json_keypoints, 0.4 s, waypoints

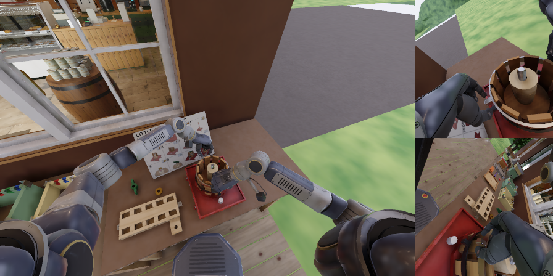R 341 -62 184, 21 7 -97, -33 95 0, 14, tips 15 26 124, 15 67 125, 7 43 73, -10 40 65, -22 39 59. L 525 -2 188, -18 -7 -98, -32 95 -1, 14, tips 15 -26 124, 15 -68 126, 6 -43 73, -10 -40 65, -22 -39 59. Base. Camera 112 -2 800, 65 -2 -76, -2 -100 0
{"right": {"points": [316.1, -70.5, 301.4, 346.8, -77.7, 184.4, 335.7, -45.5, 184.4], "thumb": [15.0, 26.2, 124.2], "index": [15.0, 67.4, 125.2], "middle": [6.6, 43.0, 73.5], "ring": [-9.7, 40.5, 65.4], "little": [-21.6, 38.8, 59.2]}, "left": {"points": [545.8, 5.5, 305.7, 519.1, 13.9, 187.8, 530.2, -18.7, 188.0], "thumb": [15.2, -26.1, 124.0], "index": [15.4, -67.8, 125.7], "middle": [6.3, -43.3, 73.2], "ring": [-9.8, -40.0, 64.9], "little": [-21.7, -39.1, 58.9]}, "base": [0.0, 0.0, 0.000]}

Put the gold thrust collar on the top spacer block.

{"right": {"points": [316.2, -71.1, 323.5, 347.0, -78.3, 206.5, 335.9, -46.1, 206.5], "thumb": [14.9, 26.0, 124.6], "index": [15.0, 67.8, 125.0], "middle": [6.5, 43.6, 73.2], "ring": [-9.7, 40.4, 65.3], "little": [-21.5, 38.8, 59.7]}, "left": {"points": [545.3, 5.7, 328.0, 518.6, 14.2, 210.0, 529.8, -18.7, 210.3], "thumb": [15.0, -25.9, 124.1], "index": [15.3, -67.4, 125.6], "middle": [6.3, -43.4, 74.1], "ring": [-9.8, -40.1, 65.9], "little": [-21.4, -39.2, 59.0]}}
